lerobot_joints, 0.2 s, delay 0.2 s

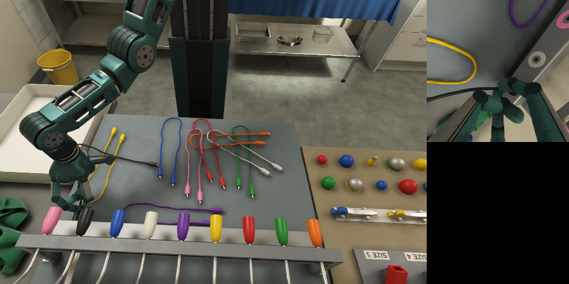R joints 36 36 48 -4 -89 -36, 536 -279 904, 55 2 -84, 84 1 55, 16, tips 0 30 107, 8 4 147, -9 5 148. Torso joints 824. Base. Camera 780 69 1526, -61 0 -79, -3 100 3
{"j1.pos": 35.7, "j2.pos": 35.5, "j3.pos": 47.6, "j4.pos": -3.8, "j5.pos": -89.0, "j6.pos": -36.4, "grip.pos": 11, "thumb_x.pos": 0.0, "thumb_y.pos": 29.6, "thumb_z.pos": 106.7, "index_x.pos": 7.8, "index_y.pos": 4.5, "index_z.pos": 147.3, "middle_x.pos": -8.7, "middle_y.pos": 5.0, "middle_z.pos": 147.7, "t1.pos": 824.1, "forward.pos": 0.0, "left.pos": 0.0, "turn_left.pos": 0.0}

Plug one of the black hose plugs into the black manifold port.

{"j1.pos": 33.7, "j2.pos": 40.2, "j3.pos": 39.5, "j4.pos": -3.4, "j5.pos": -85.0, "j6.pos": -32.8, "grip.pos": 14, "thumb_x.pos": 0.0, "thumb_y.pos": 29.5, "thumb_z.pos": 105.7, "index_x.pos": -11.3, "index_y.pos": -7.0, "index_z.pos": 132.4, "middle_x.pos": 10.5, "middle_y.pos": -6.5, "middle_z.pos": 133.0, "t1.pos": 824.1, "forward.pos": 0.0, "left.pos": 0.0, "turn_left.pos": 0.0}
